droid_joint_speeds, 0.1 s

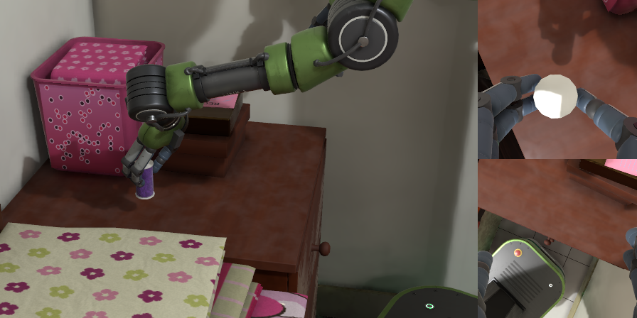R joints -23 -8 116 46 -104 68, 380 14 264, 25 29 -92, 76 -65 1, 126, tips 0 -75 146, 12 74 147, -12 74 147. L joints 26 14 62 46 -85 40, 568 339 103, 42 -5 -91, -12 -99 1, 28, tips 0 23 145, 12 -23 146, -12 -22 147. Torso joints 638. Camera -257 1325 798, 47 -75 -47, -84 -54 0

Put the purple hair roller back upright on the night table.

[0.00, 0.00, 0.00, 0.00, 0.00, 0.00, 0.00, 0.000, 0.000, 0.000, 0.000, 0.000, 0.000, 0.000, 0.000, 0.000, 0.02, 0.20, -0.64, 0.05, 0.29, -0.34, 0.89, 0.000, 0.000, 0.000, 0.000, 0.000, 0.000, 0.000, 0.000, 0.000, 0.000]
